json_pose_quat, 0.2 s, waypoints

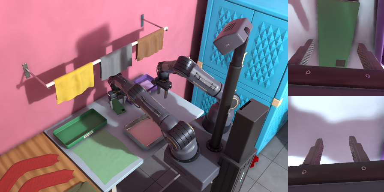R 484 -129 112, 0 0 -100, 100 2 0, 50. L 682 97 29, 0 0 -100, -23 -97 0, 85. Base. Camera -486 996 1351, 54 -53 -65, -69 -72 2
{"right": {"position": [0.484, -0.129, 0.112], "rotation": [0.001, -0.699, -0.715, 0.000], "gripper": 0.050}, "left": {"position": [0.682, 0.097, 0.029], "rotation": [0.002, 0.993, -0.114, -0.001], "gripper": 0.085}, "base": [0.000, 0.000, 0.000]}

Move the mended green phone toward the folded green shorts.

{"left": {"position": [0.683, 0.096, 0.027]}}
